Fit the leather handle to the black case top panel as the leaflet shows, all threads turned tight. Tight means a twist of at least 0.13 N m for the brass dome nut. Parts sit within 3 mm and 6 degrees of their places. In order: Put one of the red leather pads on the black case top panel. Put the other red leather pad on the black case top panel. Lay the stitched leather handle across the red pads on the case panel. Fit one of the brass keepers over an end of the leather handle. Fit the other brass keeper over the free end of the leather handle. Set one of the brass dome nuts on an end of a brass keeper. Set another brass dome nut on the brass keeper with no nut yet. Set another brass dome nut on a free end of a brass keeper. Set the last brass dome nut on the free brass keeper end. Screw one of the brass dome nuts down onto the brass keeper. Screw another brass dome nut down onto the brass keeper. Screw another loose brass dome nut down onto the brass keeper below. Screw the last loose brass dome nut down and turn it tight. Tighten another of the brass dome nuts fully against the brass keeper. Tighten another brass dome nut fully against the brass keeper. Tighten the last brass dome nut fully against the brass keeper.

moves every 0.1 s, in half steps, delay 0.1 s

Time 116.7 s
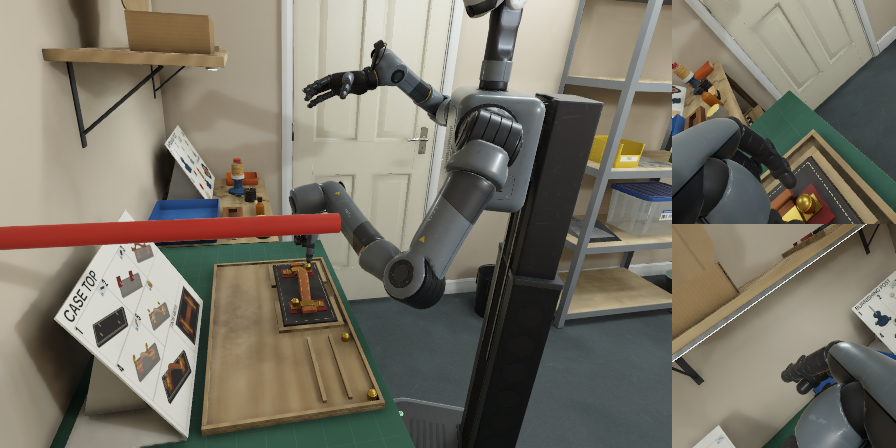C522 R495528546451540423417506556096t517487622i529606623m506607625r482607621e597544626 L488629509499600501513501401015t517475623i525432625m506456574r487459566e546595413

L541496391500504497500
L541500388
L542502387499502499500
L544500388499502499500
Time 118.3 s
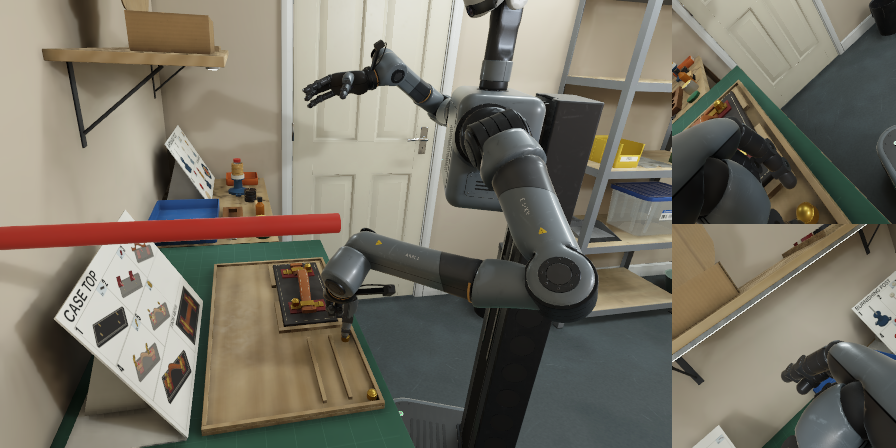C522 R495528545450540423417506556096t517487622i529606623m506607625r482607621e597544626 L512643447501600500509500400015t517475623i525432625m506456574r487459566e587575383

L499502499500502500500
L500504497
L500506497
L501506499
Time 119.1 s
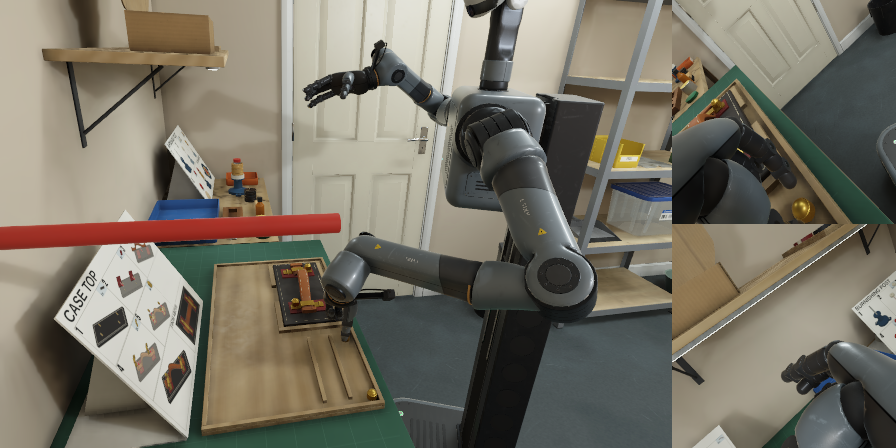C522 R495528545450540423417506556096t517487622i529606624m506607625r482607621e597544626 L511645446500600500508500400015t517475623i525432625m506456574r487459566e587576384

L500510500
L500508500
L500506500
L500506500
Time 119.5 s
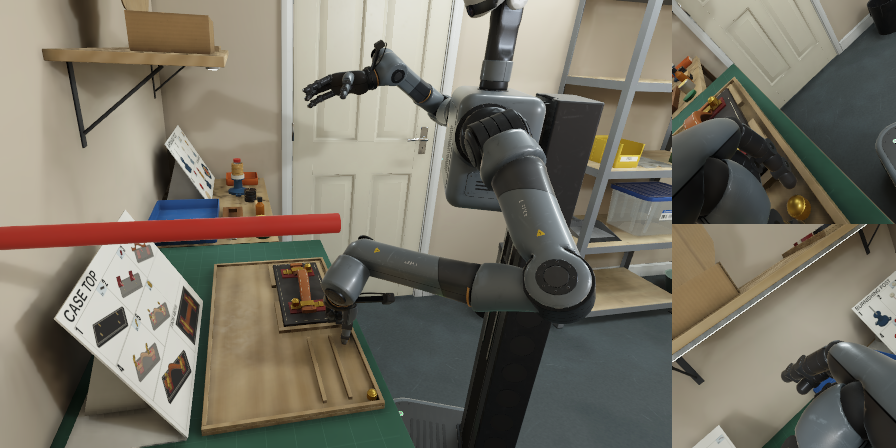C522 R495528545451540423417506556096t517487622i529606623m506607625r482607621e597544626 L511647446500600500508500400015t517475623i525432625m506456574r487459566e587577384

L500506500
L500506500
L500506500
L500506500
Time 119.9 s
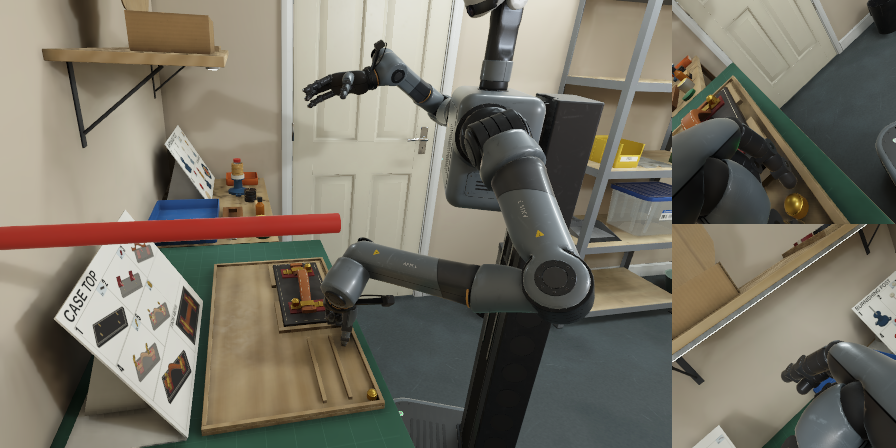C522 R495528545451540423417506556096t517487622i529606623m506607625r482607621e597544626 L511648446500600500508500400015t517475623i525432625m506456574r487459566e587577385

L501506499
L500500500
hold
hold
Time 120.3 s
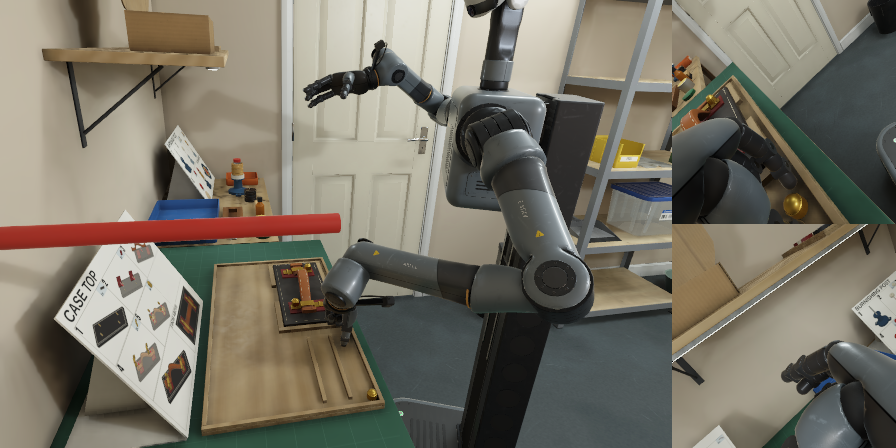C522 R495528545450540423417506556096t517487622i529606623m506607625r482607621e597544626 L511648447500600500508500400015t516476623i525432625m506456574r487459566e587577385

hold
L501500499
hold
Lt500496500i499506500
L500500497
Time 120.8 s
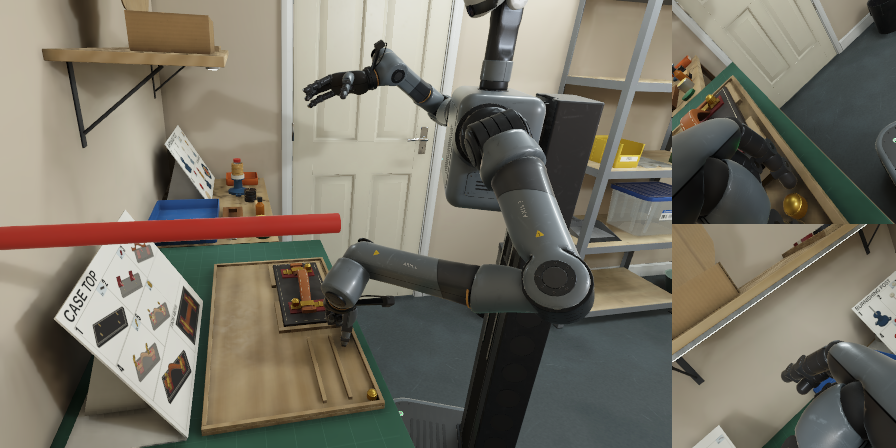C522 R495528545450540423417506556096t517487622i529606623m506607625r482607621e597544626 L511648446500600500508500400015t516476623i525432625m506456574r487459566e587577385

Lt500496500i499507499
Lt500497500i499507499
Lt500497500
Lt500499500i500499500
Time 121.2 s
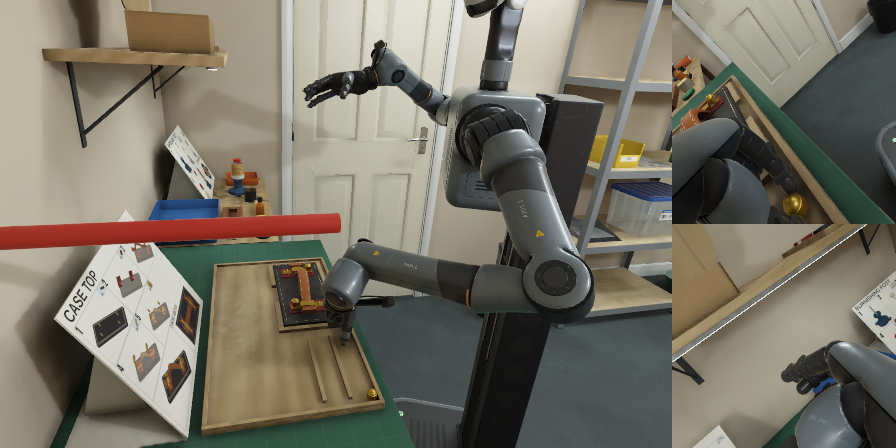C522 R495528545450540423417506556096t517487622i529606623m506607625r482607621e597544626 L511648446500600500508500400007t517471623i525439625m506456574r487459566e587577384

Lt501497499i500502499
L500502500t501493498i499506497m500500498r500500498
Lt501491498i499510497m500500497r500500497
Lm500500497
Lm500500497r500500497
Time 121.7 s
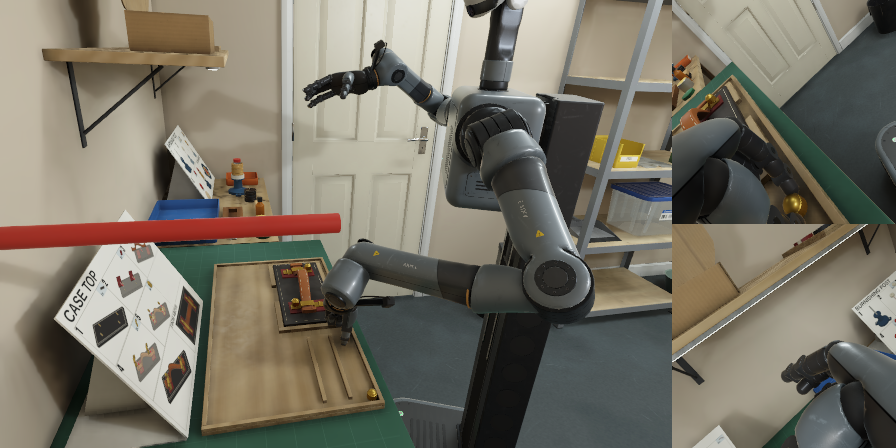C522 R495528545450540423417506556096t517487622i529606623m506607625r482607621e597544626 L512648446500600500508500400005t516470623i525441624m506456572r487459564e587577384

L500502500t501491498i499509497m500500497r500500497
Lm500500497
L500494500m500500497r500500497
L500480500
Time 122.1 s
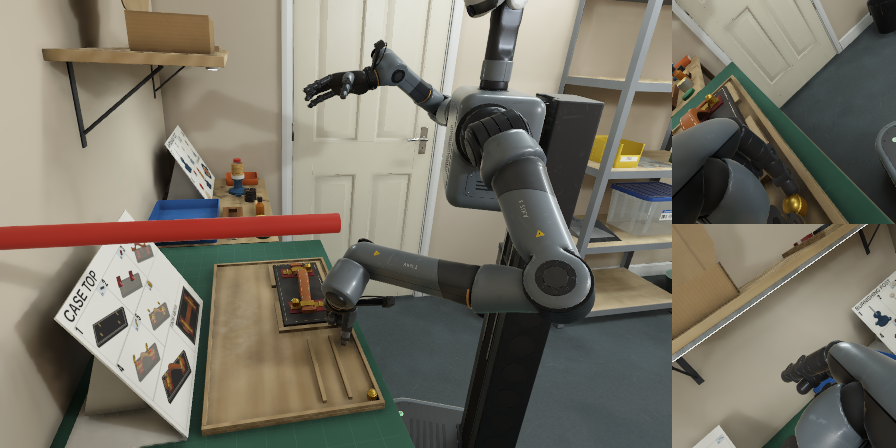C522 R495528545451540423417506556096t517487622i529606623m506607625r482607621e597544626 L512648446500600500508500400005t516470623i525441624m506456568r487459560e587577384

L499462501500498500500t502491498m500500497r500499497
L495444509500494500500
L485432525500486500500
L472430548500478500500m500499498r500499499
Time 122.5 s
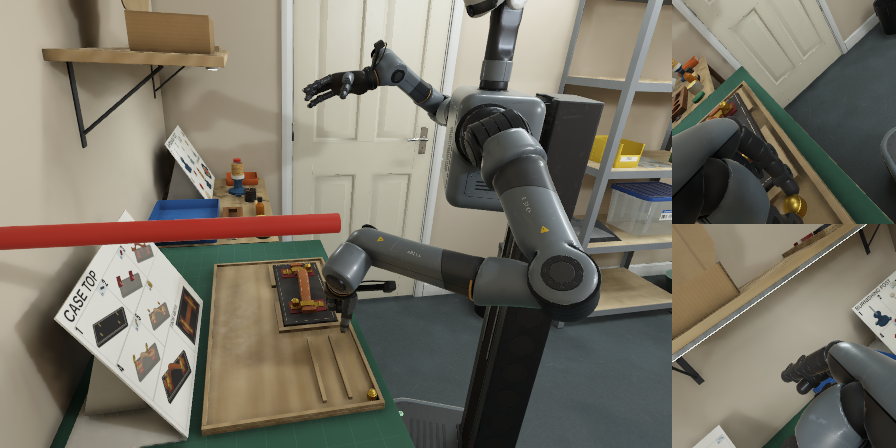C522 R495528545451540423417506556096t517487622i529606623m506607625r482607621e597544626 L510636449500600500514500401005t516470623i525441624m506456565r487458557e587574383

L457442570499472501500
L445466588499468501500e443554535
L439482601500466500500e434570553
L436490604500466500500e429570568
